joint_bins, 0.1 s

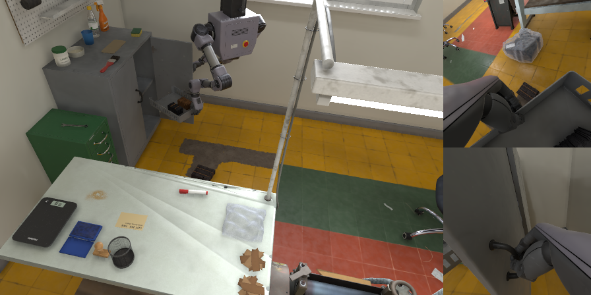R joints 27 -10 32 -124 62 132, 476 102 568, -47 57 -67, 77 64 0, 1, tips 15 40 123, 21 53 125, 5 60 125, -11 50 121, -29 51 110. L joints -58 -5 124 -7 -81 -165, 4 304 534, 35 22 -91, 89 20 40, 0, tips 15 -39 124, 21 -53 125, 5 -53 125, -11 -50 121, -28 -49 109. Torso joints 283. Base. Camera -1663 1066 1890, 62 -39 -68, -49 -87 5

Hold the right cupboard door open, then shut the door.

129 128 126 128 128 127 0 128 128 128 128 128 128 128 128 129 128 128 128 128 128 128 128 127 128 128 128 128 0 128 128 128 128 128 128 128 128 128 128 128 128 128 128 128 128 128 127 127
